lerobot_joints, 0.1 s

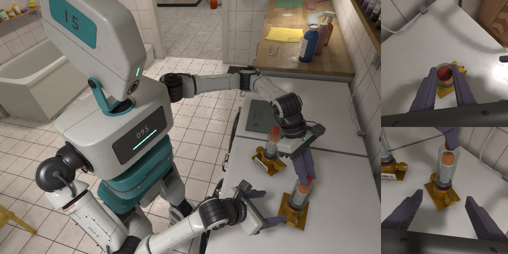R joints 42 3 -39 96 -134 73 -13, 535 128 998, 35 72 -60, 90 -43 1, 85. L joints 81 51 -66 99 -108 82 31, 592 251 1048, 47 -11 -88, -23 -97 1, 28. Torso joints 388. Base. Camera 602 -267 1702, -50 53 -69, 78 62 -10
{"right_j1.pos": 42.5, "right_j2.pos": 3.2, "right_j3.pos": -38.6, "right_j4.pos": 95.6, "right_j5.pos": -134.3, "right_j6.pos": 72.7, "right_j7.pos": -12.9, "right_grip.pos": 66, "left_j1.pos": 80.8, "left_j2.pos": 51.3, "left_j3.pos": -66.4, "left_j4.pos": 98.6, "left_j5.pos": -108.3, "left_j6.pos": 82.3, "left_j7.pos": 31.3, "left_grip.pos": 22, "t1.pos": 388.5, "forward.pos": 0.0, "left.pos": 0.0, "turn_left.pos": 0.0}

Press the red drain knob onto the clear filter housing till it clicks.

{"right_j1.pos": 42.6, "right_j2.pos": 3.1, "right_j3.pos": -38.6, "right_j4.pos": 95.0, "right_j5.pos": -134.2, "right_j6.pos": 72.6, "right_j7.pos": -13.1, "right_grip.pos": 66, "left_j1.pos": 79.2, "left_j2.pos": 51.4, "left_j3.pos": -67.0, "left_j4.pos": 98.5, "left_j5.pos": -109.2, "left_j6.pos": 80.7, "left_j7.pos": 31.2, "left_grip.pos": 12, "t1.pos": 388.2, "forward.pos": 0.0, "left.pos": 0.0, "turn_left.pos": 0.0}
